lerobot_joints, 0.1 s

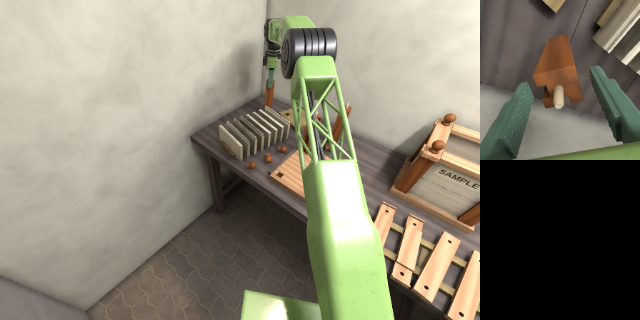R joints -13 59 45 0 76 101, 1105 238 195, 1 0 -100, -100 -3 -1, 65. Torso joints 560. Base. Camera 20 208 723, 69 12 -71, 17 -99 0
{"j1.pos": -12.9, "j2.pos": 58.6, "j3.pos": 45.1, "j4.pos": -0.3, "j5.pos": 76.0, "j6.pos": 101.3, "grip.pos": 62, "t1.pos": 560.2, "forward.pos": 0.0, "left.pos": 0.0, "turn_left.pos": 0.0}

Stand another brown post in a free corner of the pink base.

{"j1.pos": -12.9, "j2.pos": 59.0, "j3.pos": 47.1, "j4.pos": -0.3, "j5.pos": 73.5, "j6.pos": 101.3, "grip.pos": 62, "t1.pos": 560.3, "forward.pos": 0.0, "left.pos": 0.0, "turn_left.pos": 0.0}
